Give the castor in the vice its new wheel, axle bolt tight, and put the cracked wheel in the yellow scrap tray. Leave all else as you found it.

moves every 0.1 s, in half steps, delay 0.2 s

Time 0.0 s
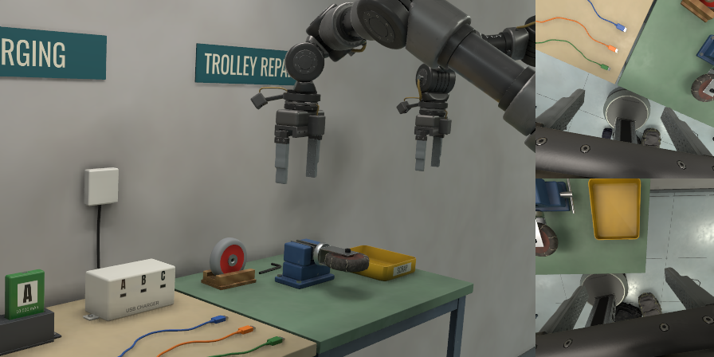C509 R602556699500600500551500586110e663475695 L517552595500600500551500586110e549474540

hold
B500500504
B500500513
B500500527
L497500495 B500500541
R495498495 B500500553
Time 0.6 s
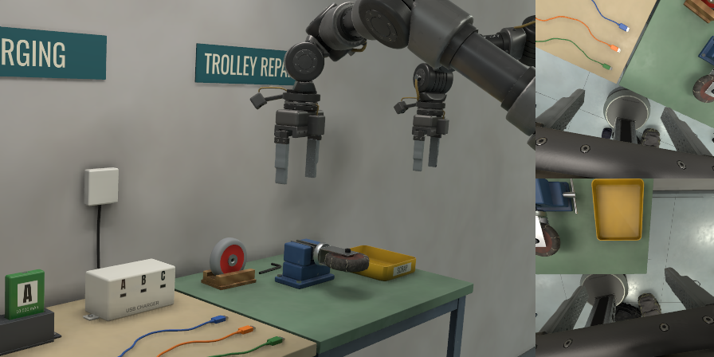C509 R599556698500600500549500587110e661476695 L517552591500600500549500587110e550474538

L497500493 B500500562
R497498495 B500500570
L501500496 B500500574
R500500498 B500500578
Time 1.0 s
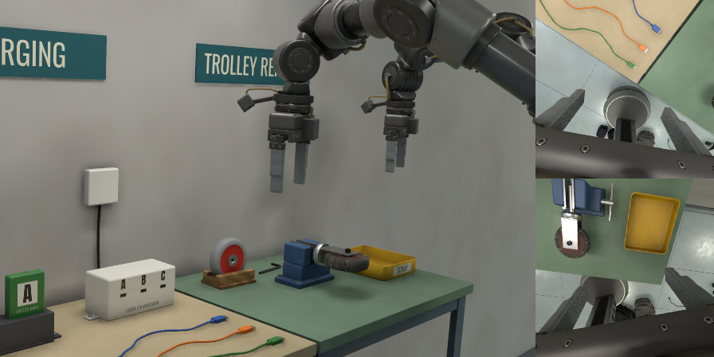C509 R576556684500600500534500594110e641475693 L512552566500600500534500594110e553474521

B500500578
B500500576
B500500572
B500500566
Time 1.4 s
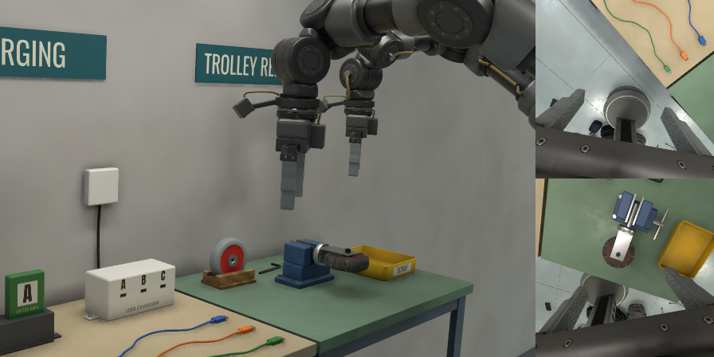C509 R550556660500600500512500599110e611476683 L513552530500600500512500599110e563474496

B500500557
L502498502 B500500544
R501500504 L501498504 B500500532
L501498506 B500500519
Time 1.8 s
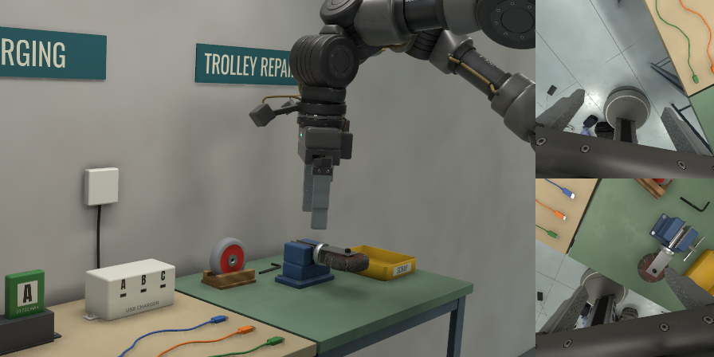C509 R532556636500600500494500600110e587476669 L520552502500600500494500600110e576474476

R503500507 B502500507
L499500506 B510500500
B522500499
B535500499
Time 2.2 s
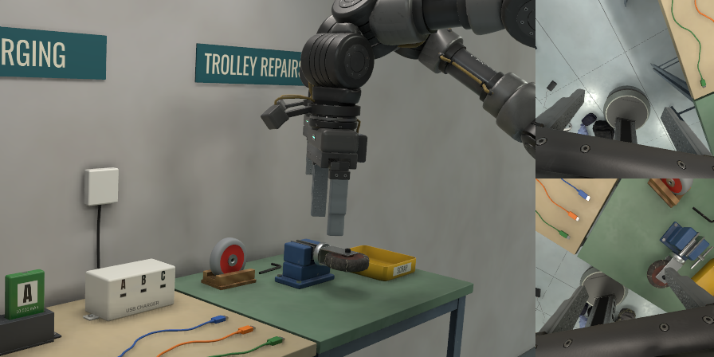C509 R528556630500600500489500599110e579476663 L523552495500600500489500599110e581474470

B547500500
B556500500
B560500500
B563500500
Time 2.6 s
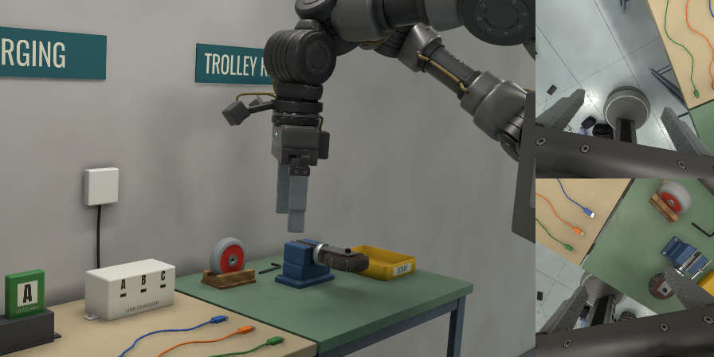C509 R513556628500600500489500599110e567476662 L507552494500600500489500599110e568474469

B562500500
B559500500
B551500500
B543500500
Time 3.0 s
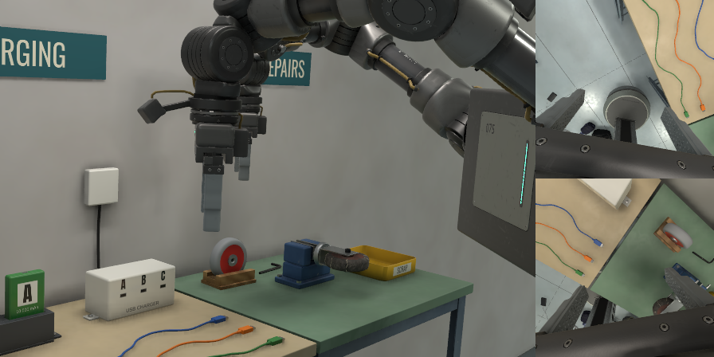C509 R490556626500600500489500599110e541476659 L484552491500600500489500599110e542474467

B531500500
B518500500
B506500499
B500500494
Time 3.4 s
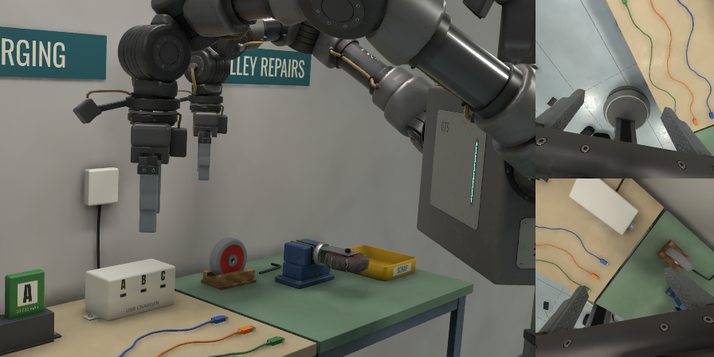C509 R470557624501600500489500599110e523476657 L464553489501600500489500599110e524474465

B499500487
L502498500 B499500478
R497502504 L495502503 B500500470
B500500463
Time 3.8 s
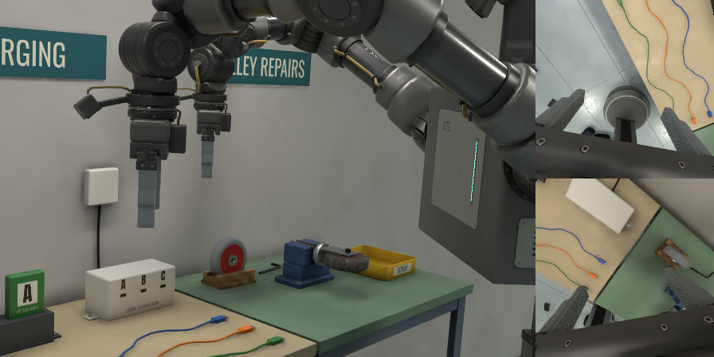C509 R472556626500600500491500600110e523476659 L464552491500600500491500600110e521474466

R501500504 B500500456
B500500450
L504496501 B500500443
R502500502 L502498502 B500500437
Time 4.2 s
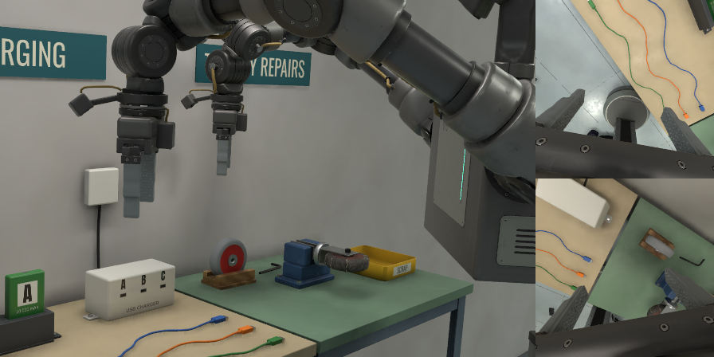C509 R482556642500600500503500600110e535476667 L457552510500600500503500600110e513474476

B500500432
R502500502 B500500427
B500500424
L502498500 B500500419
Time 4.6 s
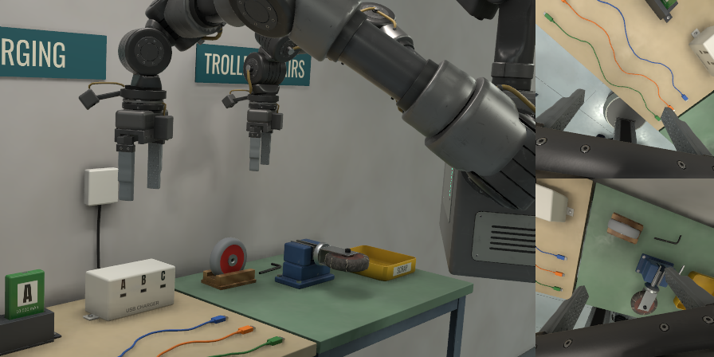C509 R502556665500600500521500598110e558476679 L453552539500600500521500598110e502474495

B500500416
B500500414
R502500500 B500500414
B500500413
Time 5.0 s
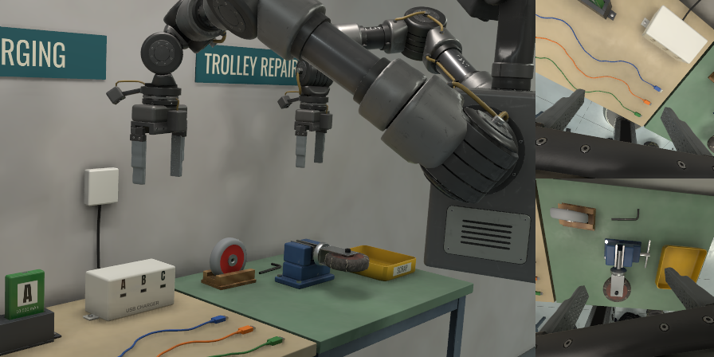C509 R533556687500600500544500590110e590476688 L456552577500600500544500590110e493474521

B500500412
B500500414
B500500415
L500500500 B500500417
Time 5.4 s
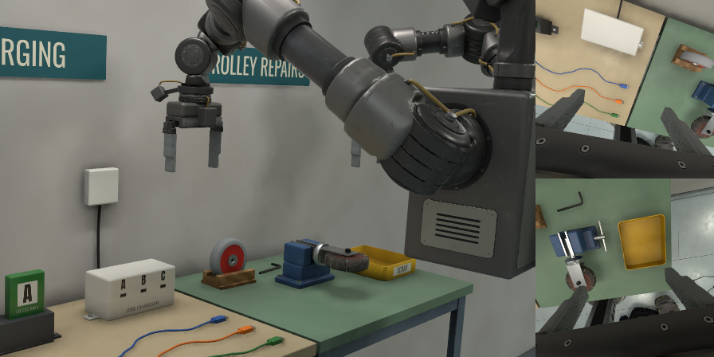C509 R571556702500600500565500576110e626476689 L468552615500600500565500576110e490474552

B500500420
B500500424
B500500427
B500500432
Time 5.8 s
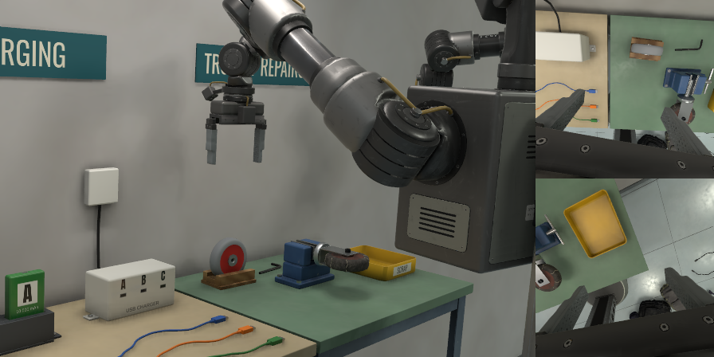C509 R609556708500600500581500558110e659476681 L488552647500600500581500558110e495475581

L498500498 B500500437
B500500444
R498500500 B500500451
R496498499 L496500497 B500500457
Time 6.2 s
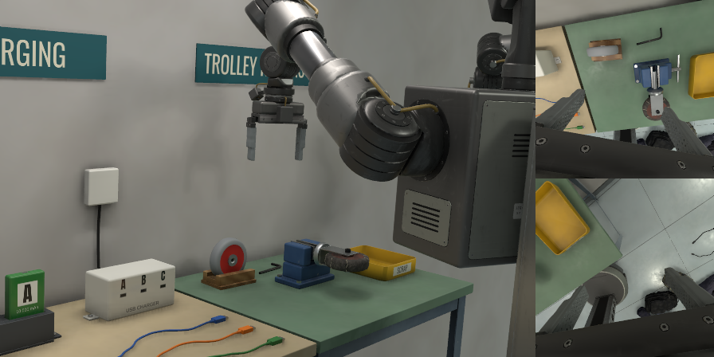C509 R640556705500600500591500542110e685476669 L510552669500600500591500542110e504475603

B500500464
R496498499 B500500471
L498498498 B500500479
B500500487
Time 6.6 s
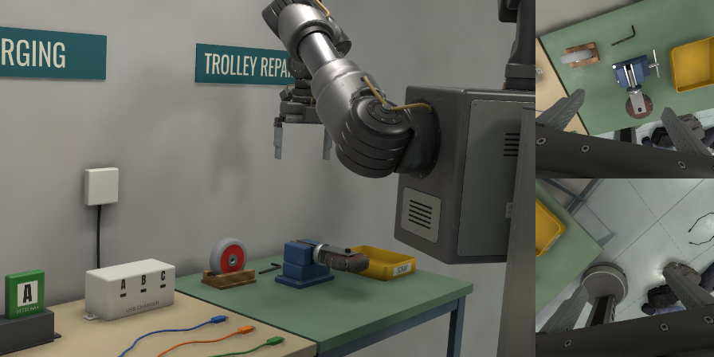C509 R657556701500600500595500532110e700476658 L524552679500600500595500532110e512475617

R496500499 L496500497
hold
L496500499
hold
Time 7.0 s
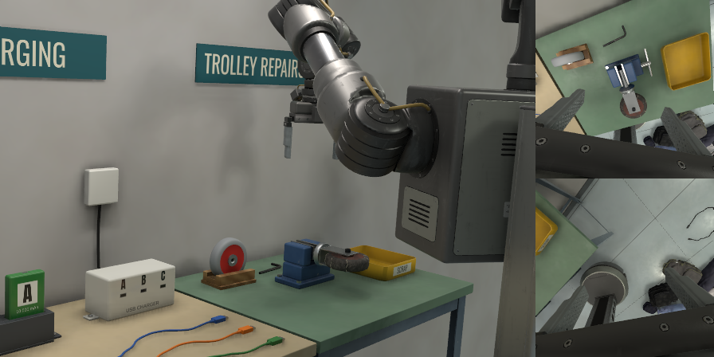C509 R663556699500600500596500527110e705476654 L529552682500600500596500527110e515474621

hold
hold
R485502493500492500460 L494510501500506500460
R466504486500480500460 L485526504500516500460
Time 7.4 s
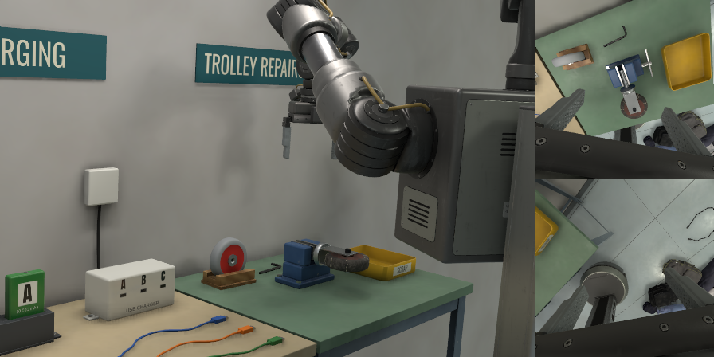C509 R663556699500600500596500527110e704476654 L529552682500600500596500527110e515474620

R437510478500462500460 L472550510500530500460
R412512469500448500460 L459570516500542500464
R395516463500438500460e439488516 L452588519500552500500
R391516460500434500468e431486515 L448594520500556500500e468566523
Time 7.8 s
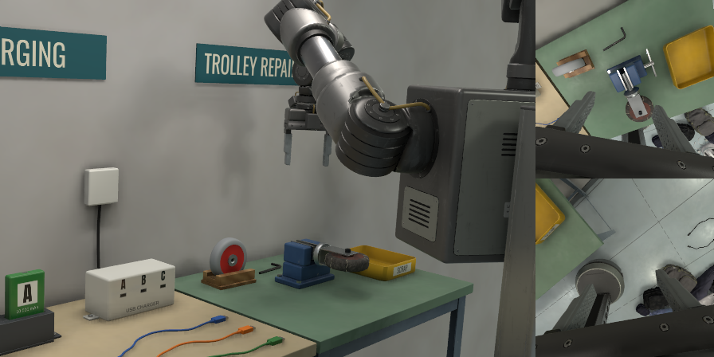C509 R655557696500600500590500543079e702475655 L526558683500600500599500515075e513477621

R391518458500432500500e424490516 L446596520502558500500e466580525
R391516458500432502500e420494515 L446594520500558500500e468584523
R389516458500434502500e415496513 L448594520500558500500e478580521
R389516458500434500500e409496510 L450594518500556500500e485580520
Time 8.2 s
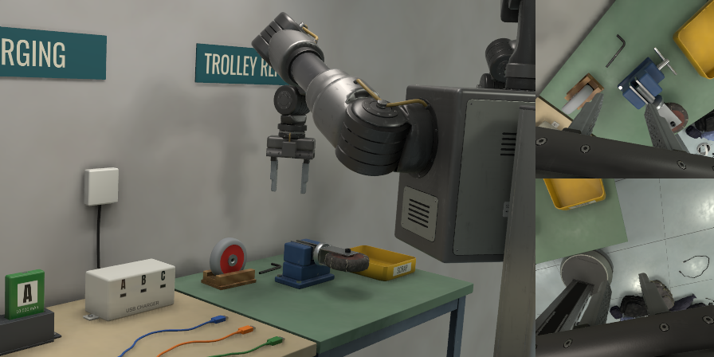C509 R635561688500600500564500577040e689473659 L516576687500600500598500478060e508488626

R391518458500434500500e406498507 L457592515502548500500e489578516
R389516460500432500500e402500502 L466588513502538500500e492576515
R389518458500432502500e401502498 L478580509502524500500e496566512
R391516458500432502500e400504492 L489570504500512500500e500554510
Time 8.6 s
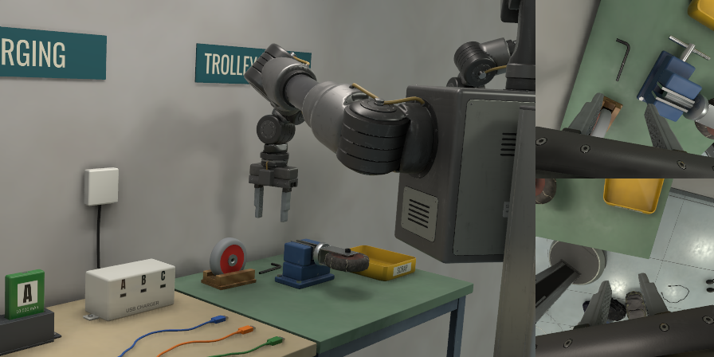C509 R616563681500600500530500595040e672472661 L508591690500600500586500449060e505504630

R391516458500434502500e399504486 L498550502e501540506
R393516458500434500500 L500534500e499528504
R391518458500434500500 L500516500e498518502
R391516458500434500500 Le500504500
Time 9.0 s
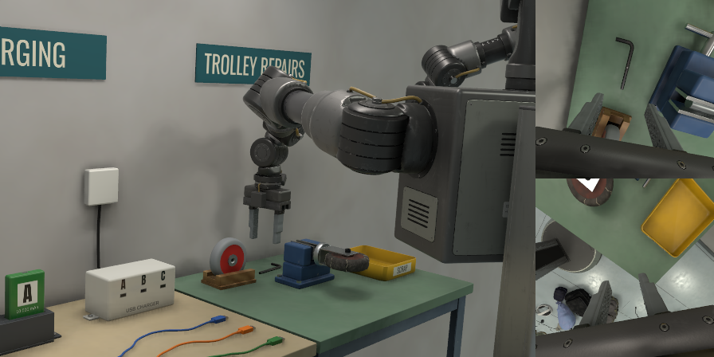C509 R593567673500600500480500598040e652473659 L505606691501600500580499440060e505515632

R391516458500434500500
R391516460500432502500
R395516461500434502500
R401516464500438502500
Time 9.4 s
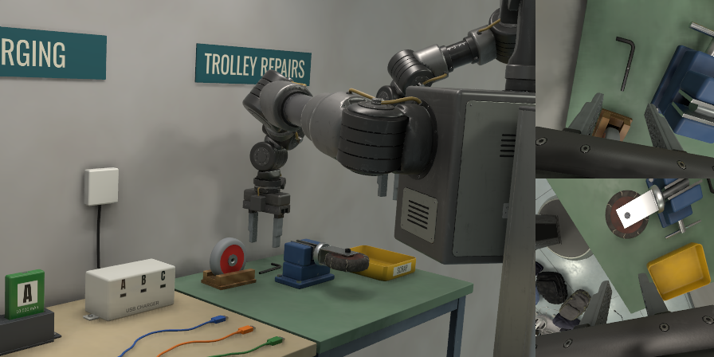C509 R572570664501600500440501580040e632475653 L505607691500600500580500440060e505517632

R422514471500452500500
R445508479500466500500e451520476
R473504490
R490502496502494502500
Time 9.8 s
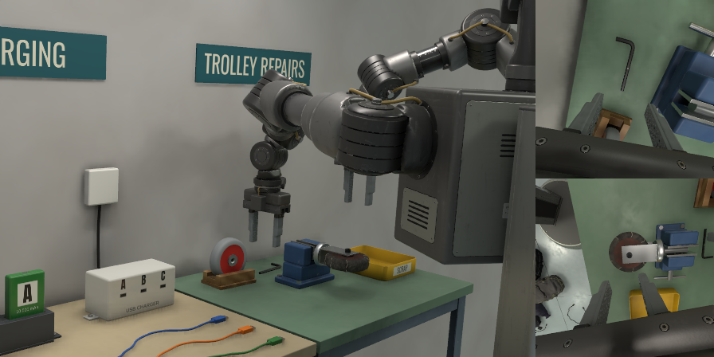C509 R554573658501600500415501553040e615479644 L505607691500600500580500440060e505517632

hold
hold
hold
L500512500500502500464
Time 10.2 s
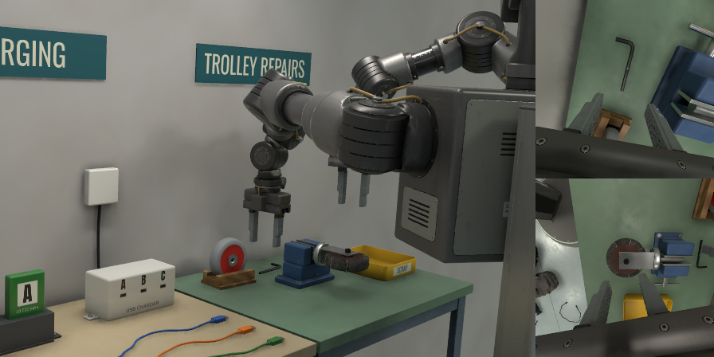C509 R552574657500600500412500548040e612481643 L505607691500600500580500440060e505516632

L502526502
L503548507
L501562508e518558513
L501568506502502502500e517568509
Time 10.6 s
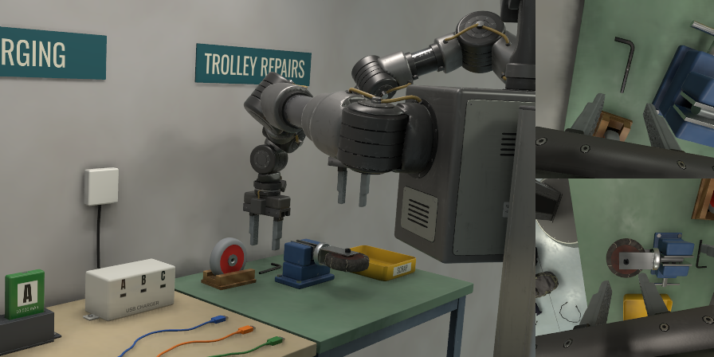C509 R552574657500600500413500549040e612481643 L505610692500600500579500439049e505518632

L499562504e515558508
L500548502e513540504
L500534500500500500500e512526502
L502520500
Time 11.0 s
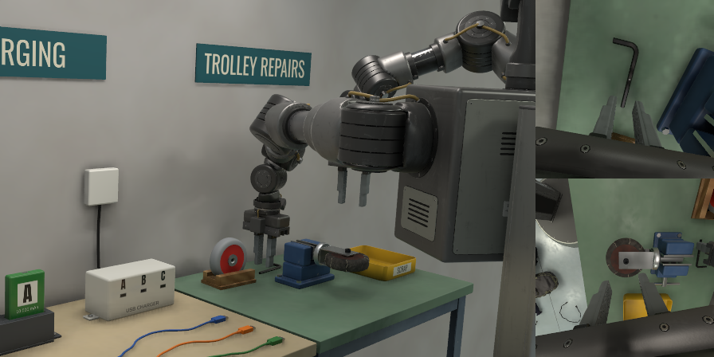C509 R552574657500600500413500549040e612481643 L505622693500600500579500439024e509529634

L500512500
L500506500
hold
R500500500 L500502500500500500476
